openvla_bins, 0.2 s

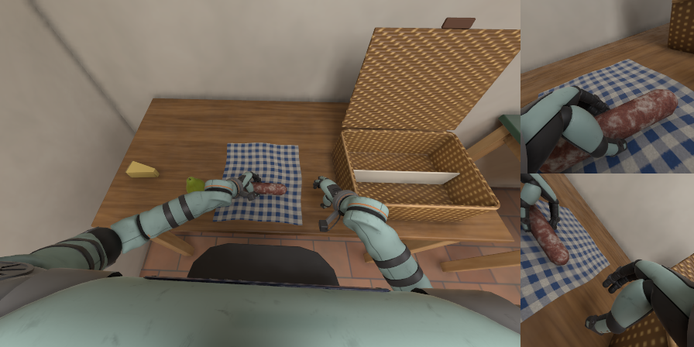R 187 69 611, -3 36 93, -19 -92 35, 48, tips 12 9 104, 18 70 105, 3 70 105. L -8 52 706, 51 47 72, -7 86 -51, 35, tips 12 -14 104, 18 -62 105, 4 -61 105. Base. Camera 651, 0 -52 -86

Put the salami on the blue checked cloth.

128 128 128 128 128 128 151 128 128 128 128 128 128 128 128 128 129 129 128 128 128 128 114 127 142 131 128 119 130 128 124 129 128 128 128
